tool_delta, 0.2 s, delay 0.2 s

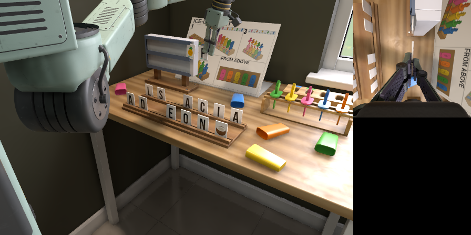R 120 233 955, -19 97 15, 59 -1 81, 2. Camera 426, -1 48 88, 100 2 0

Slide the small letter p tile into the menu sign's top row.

R515500504502501499498
